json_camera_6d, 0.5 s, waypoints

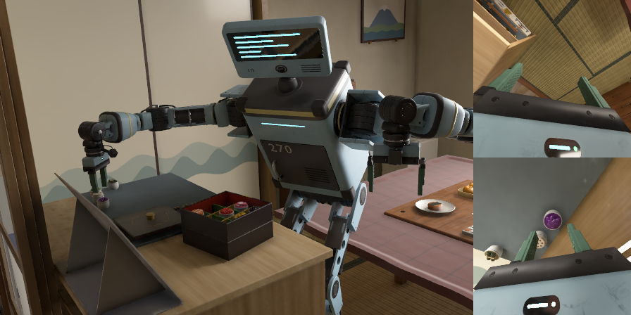R -501 107 1722, 6 96 27, -22 28 -94, 59. L 416 81 1230, 6 96 26, 92 4 -38, 110. Base. Camera 613, -6 -96 -26
{"right": {"position": [-0.501, 0.107, 1.722], "rotation": [0.974, -0.001, -0.228, -0.219, 0.276, -0.936], "gripper": 0.059}, "left": {"position": [0.416, 0.081, 1.230], "rotation": [0.376, -0.261, 0.889, 0.925, 0.041, -0.379], "gripper": 0.110}, "base": [0.000, 0.000, 0.000]}

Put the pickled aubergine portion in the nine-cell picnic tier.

{"right": {"position": [-0.498, 0.150, 1.731], "rotation": [0.974, -0.001, -0.228, -0.219, 0.276, -0.936], "gripper": 0.059}, "left": {"position": [0.415, 0.081, 1.230], "rotation": [0.376, -0.261, 0.889, 0.925, 0.041, -0.378], "gripper": 0.110}, "base": [0.000, 0.000, 0.000]}
